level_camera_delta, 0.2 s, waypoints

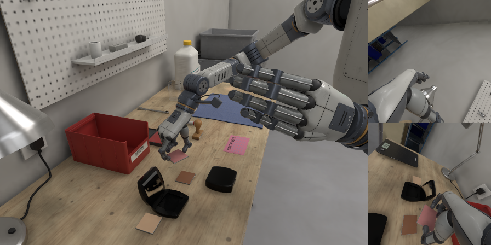R -32 446 658, 4 100 -3, -76 1 -65, 30, tips 16 16 113, 16 77 114, 6 45 63, -10 43 56, -22 42 51. L 95 117 356, -85 -13 51, 42 42 80, 96, tips 15 12 123, 21 -106 124, 4 -106 125, -13 -107 122, -28 -104 102. Camera 528, -1 45 89, 100 2 0

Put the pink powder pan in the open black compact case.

R502499457499483500485t500509498i501490497m500500500r500500500l500500501 L500500500
